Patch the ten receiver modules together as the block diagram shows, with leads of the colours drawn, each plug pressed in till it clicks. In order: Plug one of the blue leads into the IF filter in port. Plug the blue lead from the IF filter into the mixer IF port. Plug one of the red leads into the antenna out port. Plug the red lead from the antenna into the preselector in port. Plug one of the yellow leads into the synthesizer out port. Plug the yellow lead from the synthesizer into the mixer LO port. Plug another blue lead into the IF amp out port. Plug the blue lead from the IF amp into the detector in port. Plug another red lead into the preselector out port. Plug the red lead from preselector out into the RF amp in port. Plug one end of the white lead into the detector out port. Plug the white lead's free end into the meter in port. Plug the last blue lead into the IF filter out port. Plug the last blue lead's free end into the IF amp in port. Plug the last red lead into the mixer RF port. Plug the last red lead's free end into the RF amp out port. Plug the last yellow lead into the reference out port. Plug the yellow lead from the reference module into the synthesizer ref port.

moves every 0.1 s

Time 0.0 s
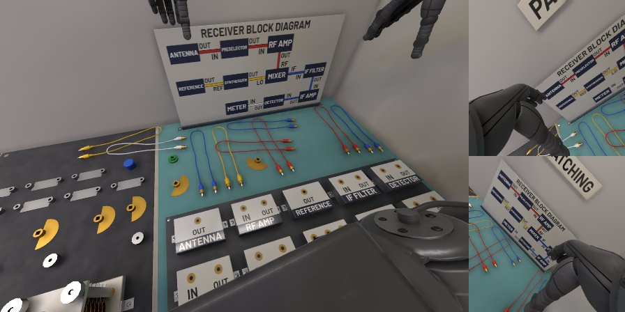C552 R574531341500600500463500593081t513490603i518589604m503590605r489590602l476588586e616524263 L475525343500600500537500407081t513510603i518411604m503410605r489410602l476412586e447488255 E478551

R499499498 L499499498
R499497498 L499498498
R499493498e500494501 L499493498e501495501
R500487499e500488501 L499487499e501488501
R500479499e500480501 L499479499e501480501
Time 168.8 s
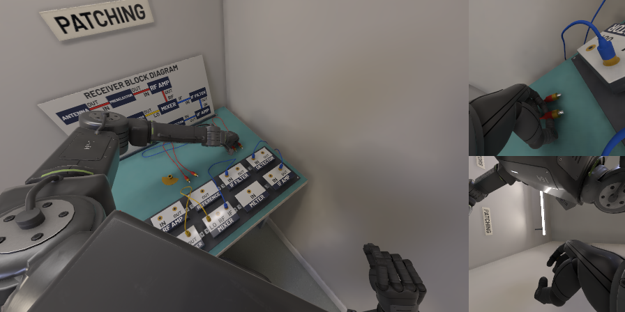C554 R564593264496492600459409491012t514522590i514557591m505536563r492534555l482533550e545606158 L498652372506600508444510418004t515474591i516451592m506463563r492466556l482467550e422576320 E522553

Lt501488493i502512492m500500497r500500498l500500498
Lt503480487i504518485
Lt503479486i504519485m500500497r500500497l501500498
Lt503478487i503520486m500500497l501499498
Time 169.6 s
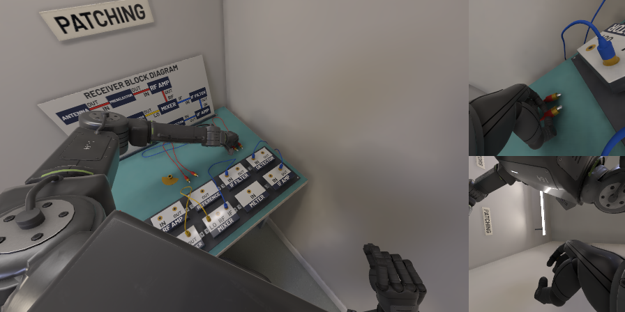C554 R564593264496492600459409491012t514522590i514557591m505536563r492534555l482533550e545606158 L498652372506600508444510418000t515471589i516453591m506463556r492466551l482467546e422576320 E522553

Lt501490495i502511493m500500498r500500498l500500498
Lt501492496i502509495
Lt500497499i500503499m500500501r500500501l500500501
Lt500500499i498500500l500500501
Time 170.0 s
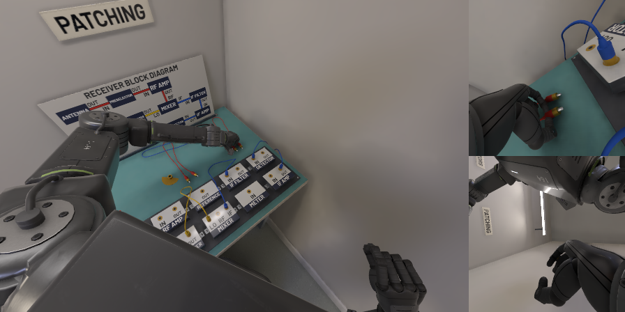C554 R564593264496492600459409491012t514522590i514557591m505536563r492534555l482533550e545606158 L498652372506600508444510418002t515472590i516452592m506463555r492466550l482467545e422576320 E522553

Lt500501500i498499500
Lt500501499i499499499
Lt500502500i500498499
Lt500505501i499494499m500500501r500500501l500500501
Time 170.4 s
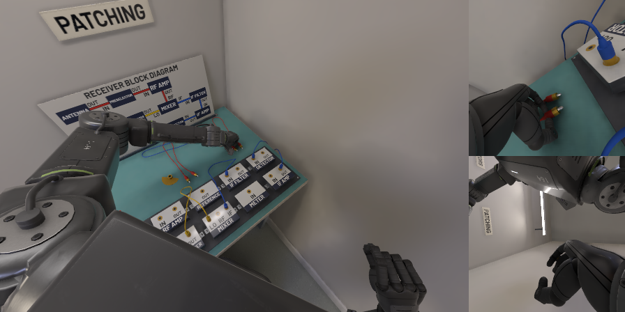C554 R564593264496492600459409491012t514522590i514557591m505536563r492534555l482533550e545606158 L498652372506600508444510418005t515474589i515450591m506463556r492466550l482467545e422576320 E522553

Lt500506501i499492500m500500504r500500502
Lt500503500i499495500m500500505r500500503l500500501
Lm500500504l500500501
Lt500499500m500500503r500500502l500500501
L500497499r500500502l500500501
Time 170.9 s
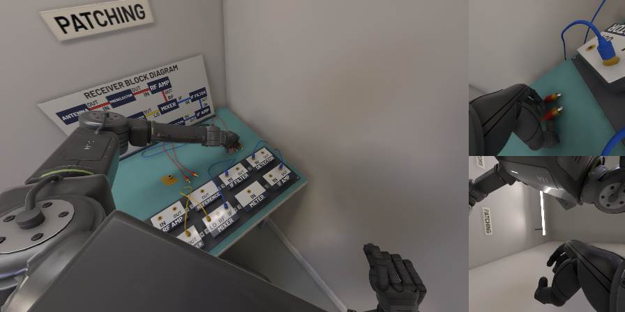C554 R564593264496492600459409491012t514522590i514557591m505536563r492534555l482533550e545606158 L498652372506600508444510418013t514478590i514443591m506463561r492466554l482467547e422576320 E522553

L499494499l500500501
L499489498l500500501e498492502
L499485498l501501503
L499484498
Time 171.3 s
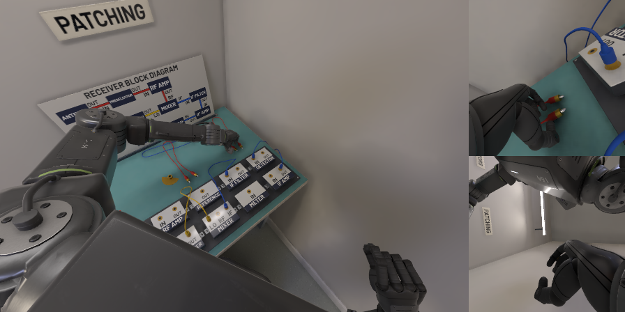C554 R564593264496492600459409491012t514522590i514557591m505536563r492534555l482533550e545606158 L497649372506599508444510418012t514478590i514443591m506463562r492466555l482467548e421574320 E522553

L499484498l500500501
L499488498
hold
hold
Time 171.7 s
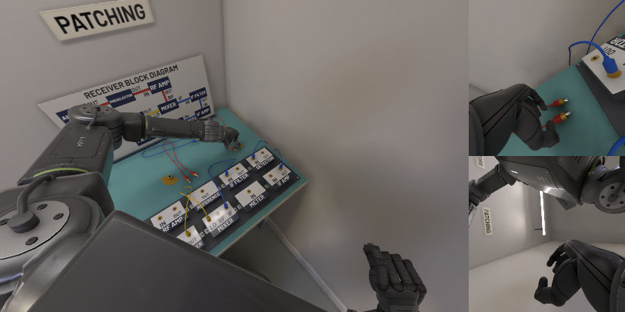C554 R564593264496492600459409491012t514522590i514557591m505536563r492534555l482533550e545606158 L497645372506600508444510418012t514478590i514443591m506463562r492466555l482467549e419572320 E522553

hold
hold
L501503500499495501500t500501500i500499500
L502508501499490501500
L503512502498488501500
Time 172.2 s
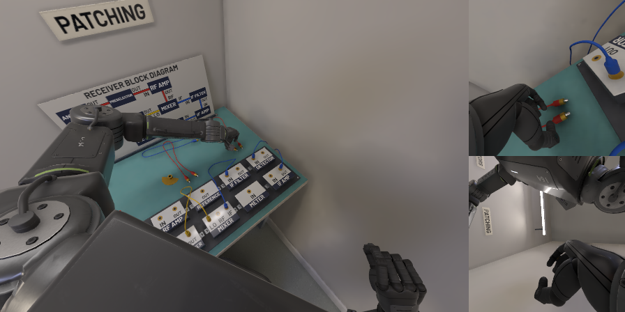C554 R564593264496492600459409491012t514522590i514557591m505536563r492534555l482533550e545606158 L497646372505600508446509416013t514478590i514443591m506463562r492466555l482467549e421573321 E522553

L503513501499490501500
L502512500499494501500
L501510500
L500508500
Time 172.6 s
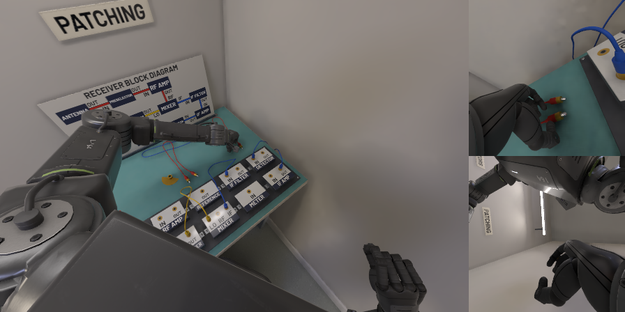C554 R564593264496492600459409491012t514522590i514557591m505536563r492534555l482533550e545606158 L498650372503600506455507411014t514479590i514442591m506463562r492466555l482467549e423576321 E522553

L500505500
hold
hold
hold
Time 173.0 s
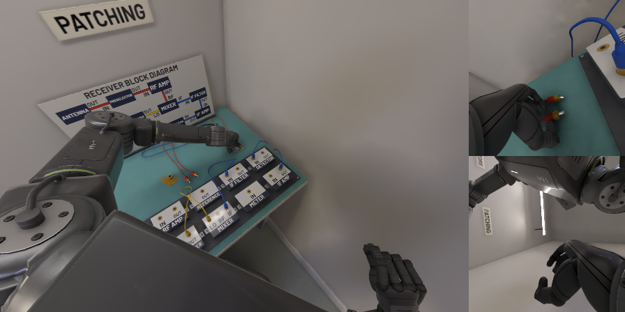C554 R564593264496492600459409491012t514522590i514557591m505536563r492534555l482533550e545606158 L498652373503600506455507411014t514479590i514442591m506463562r492466555l482467549e424577321 E522553

Lt500495500i500505500
hold
Li500505500
Li500505500
